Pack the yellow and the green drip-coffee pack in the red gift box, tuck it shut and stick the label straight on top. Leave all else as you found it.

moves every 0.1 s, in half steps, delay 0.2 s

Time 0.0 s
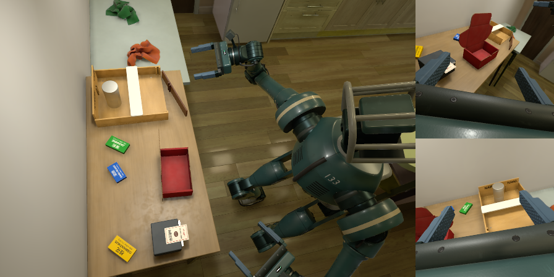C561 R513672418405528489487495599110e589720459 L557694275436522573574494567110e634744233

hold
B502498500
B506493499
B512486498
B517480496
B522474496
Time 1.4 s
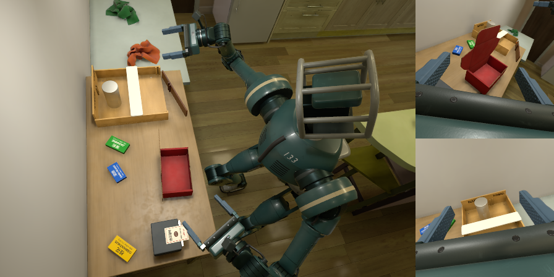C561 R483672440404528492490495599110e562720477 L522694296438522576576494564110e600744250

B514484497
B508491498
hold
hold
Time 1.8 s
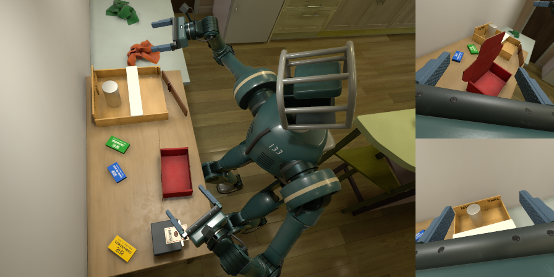C561 R473672446404528493491495599110e552720484 L511694302439522576577494563110e588744257

hold
hold
hold
hold
hold
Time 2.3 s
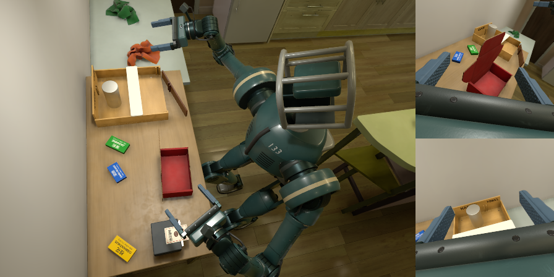C561 R474672446404528493491495599110e552720484 L511694302439522576577494563110e587744257

R499502498
R497504497499500498500
R493508492496498498500
R492510488493498495500e486504493
R490514485492496494500e485506492
R489514481492496494500e485504492
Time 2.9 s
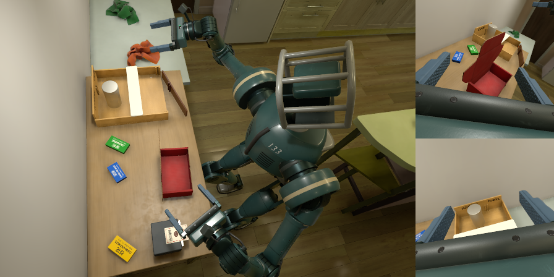C561 R473673445405529492490497599110e552720484 L511694302439522576577494563110e587744257

R486520478491496492500e485504492
R484522472489496491500e481506490
R482524468488494489500e477506488
R483524462488494489500e475504487
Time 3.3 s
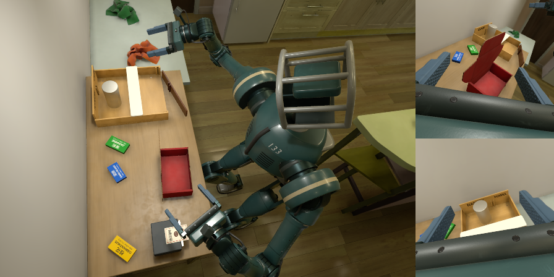C561 R470677441407533487488504599110e548721483 L511694302439522576577494563110e587744257

R482526458487494488500e474504485
R482526452487492488500e471502482
R483526446488492486500e469502482
R483526443487492485500e465498480
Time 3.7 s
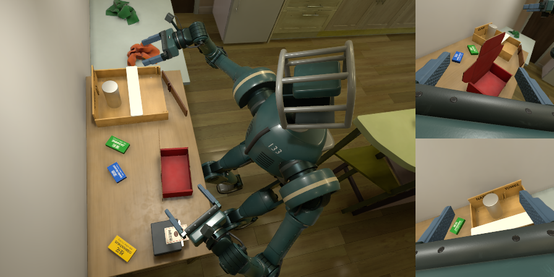C561 R466682433410540480485514598110e543722480 L511694302439522576577494564110e587744257

R485526439488492484500e463496479
R486528435491492484500e463494479
R488526434491492484500e462492477
R491526431494492484500e462490477
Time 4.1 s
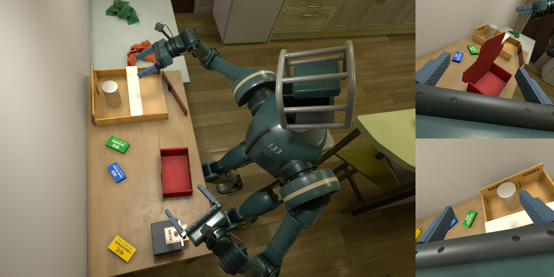C561 R462688421417548472482524595110e536721476 L511694302439522576577494564110e587744257

R494524431496492483500e462484477
R496524432497494484500e463480476
R498524433500496484500e462480475
R499524438503496485500e465474478
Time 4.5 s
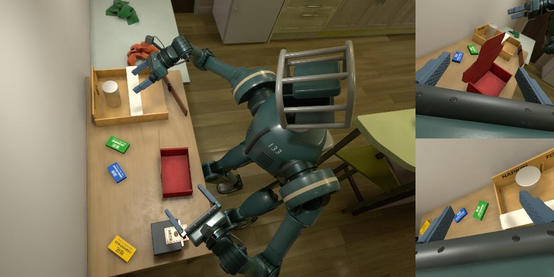C561 R461693409423555467481529594110e528719471 L511694302439522576577494564110e586744257

R501524441503498485500e466468479
R503524445504500486500e469466479
R502524451508502488500e471464482
R502522459509502489500e474460483
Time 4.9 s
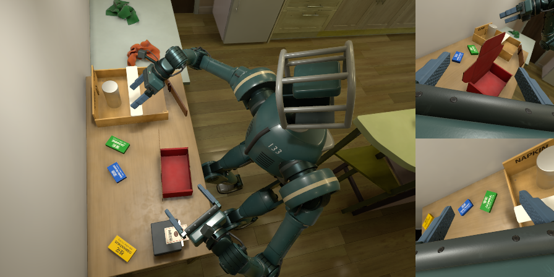C561 R460698394432565467483531594110e520713466 L511694302439522576577494564110e587744257

R500522466511504491500e476460481
R501522473512506492500e479460481
R499520480512508492500e483458486
R497518487513510494500e485456489
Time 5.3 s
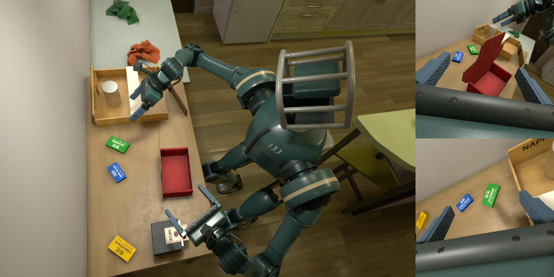C561 R460703386436572474489525596110e514705462 L511694302439522576577494564110e586744257

R496516493513512497500e487458488
R496514501513512497500e490460488
R492512507511514498500e492460491
R491510511513514500500e496458493 Le503496500
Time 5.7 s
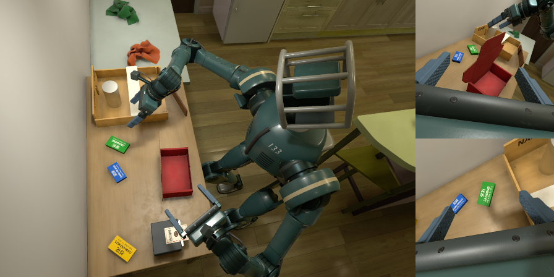C561 R459707384437576486498516599110e510696459 L511694302439522576577494564110e587744257

R492508512511514501500e498460494
R493506517511514501500e499468496
R492504518510512502500e500468494
R490502519510512502500e500470494
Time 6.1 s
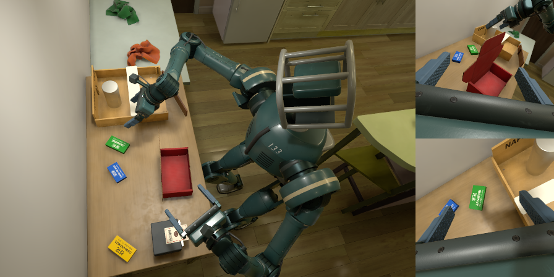C561 R457709387436577499508508599110e509688457 L511694302439522576577494563110e587744257

R490502519507512502500e503476500
R493500517507510502500e502480499
R495500515506508500500e503482500
R496498514504506502500e503482497
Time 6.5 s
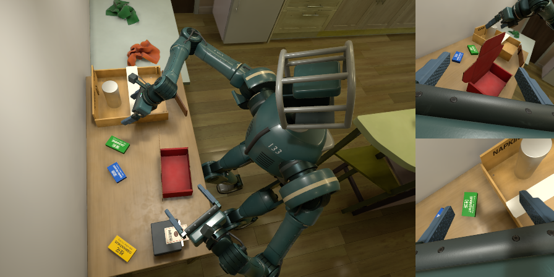C561 R455709391436576510517502598110e509681456 L511694302439522576577494563110e587744257

R496500511504506502500
R498500507
hold
hold
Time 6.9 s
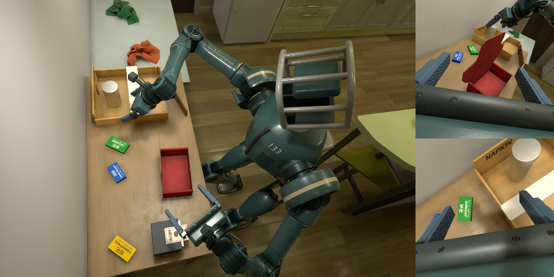C561 R455709394436575515522499598110e510678456 L511694302439522576577494563110e587744257

hold
R495506488499502498500
R491516474497506497500
R485532452498510494500
R479544436497512487460
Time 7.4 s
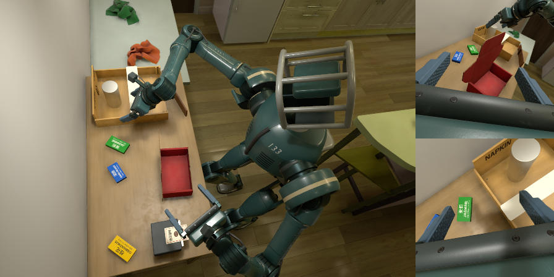C561 R454710393436575516523499597110e509678455 L511694302439522576577494563110e587744257

R477554427493512477460
R481558429489514469460
R487558442487514464500
R489556457484512461500
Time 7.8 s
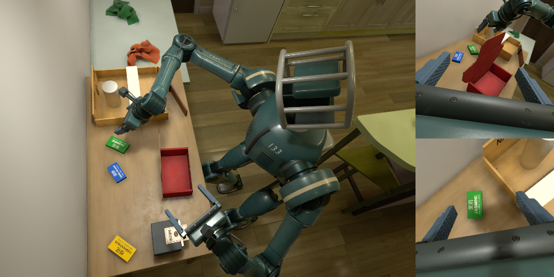C561 R451717383443580518529499596100e503680441 L511694302439522576577494564110e587744257

R491552474486508465500
R493550485489506472500
R495536494493502482500
R496522498
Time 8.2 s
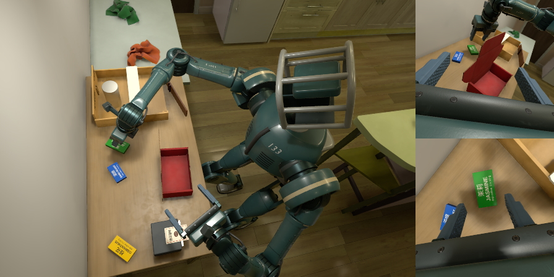C561 R447730371470595513538500592065e499686429 L511694302439522576577494564110e587744257

R498510501
hold
hold
R497506503500502500500
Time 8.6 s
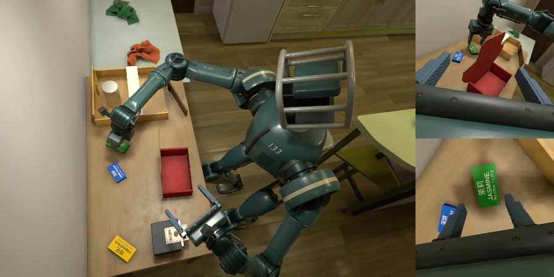C561 R446735370478597510539500592065e498688427 L511694302439522576577494563110e587744257

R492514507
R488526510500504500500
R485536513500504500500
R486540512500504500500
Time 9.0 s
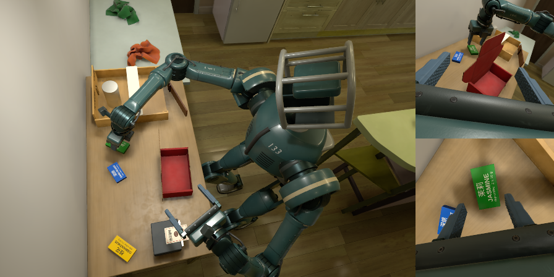C561 R445737371478597510540500592065e498689427 L511694302439522576577494563110e587744257

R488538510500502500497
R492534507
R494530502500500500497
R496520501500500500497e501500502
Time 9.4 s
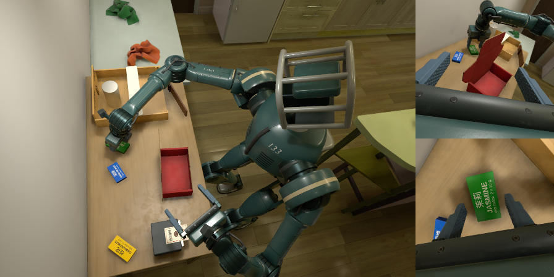C561 R443744374478597511542500591064e498693428 L511694302439522576577494563110e587744257

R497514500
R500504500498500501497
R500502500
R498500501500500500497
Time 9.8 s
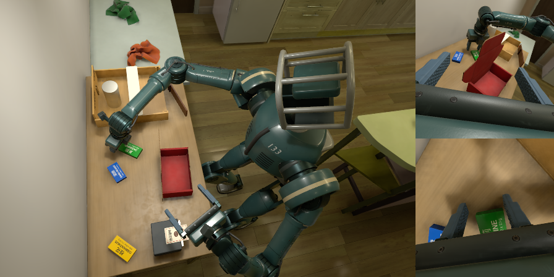C561 R441749374478597511542500591059e498694427 L511694302439522576577494563110e586744257

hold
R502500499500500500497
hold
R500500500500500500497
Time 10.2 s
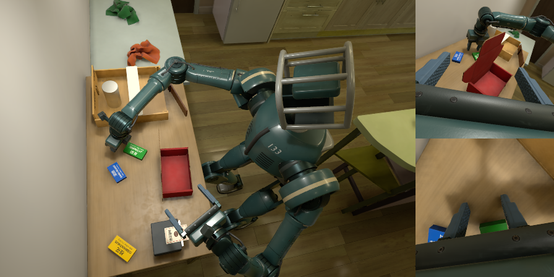C561 R441749374478597510542500591053e498694428 L511694302439522576577494563110e586744257

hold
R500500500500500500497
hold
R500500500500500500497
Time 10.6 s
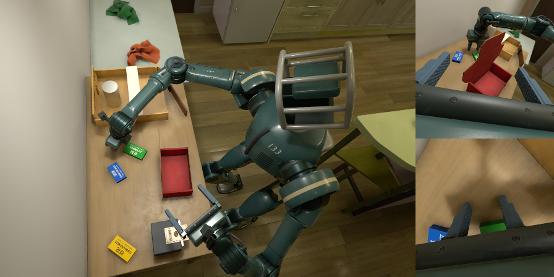C561 R441749374478597510542500591047e498694428 L511694302439522576577494563110e586744257

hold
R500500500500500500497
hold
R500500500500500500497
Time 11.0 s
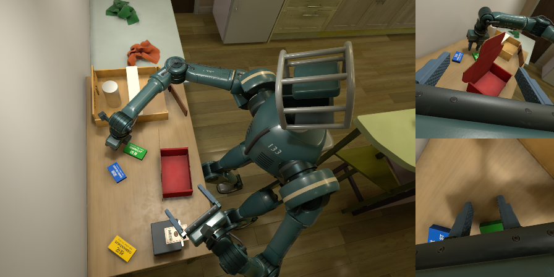C561 R441749374478597510542500591041e498694428 L511694302439522576577494563110e586744257

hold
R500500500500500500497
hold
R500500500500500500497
